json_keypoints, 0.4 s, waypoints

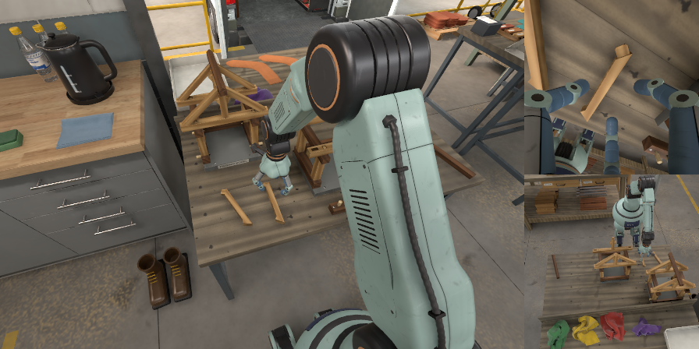R 475 14 859, -1 1 -100, -1 -100 -1, 63, tips 0 -40 146, 34 20 146, -34 20 146. Base. Head -17 53. Camera 43 188 1526, 58 -18 -80, -30 -96 0
{"arm": {"points": [476.4, 12.6, 979.4, 475.0, 55.7, 859.9, 474.3, -27.8, 858.9], "thumb": [0.0, -39.9, 146.4], "index": [34.2, 20.2, 146.1], "middle": [-34.0, 20.3, 146.2]}, "base": [0.0, 0.0, 0.000], "head": [-0.300, 0.920]}

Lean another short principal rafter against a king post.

{"arm": {"points": [476.2, 12.9, 968.2, 475.9, 56.3, 848.6, 475.0, -28.3, 847.8], "thumb": [0.0, -40.8, 146.1], "index": [34.4, 20.3, 146.1], "middle": [-34.0, 20.1, 145.6]}, "base": [0.1, -0.3, 0.000], "head": [-0.299, 0.920]}
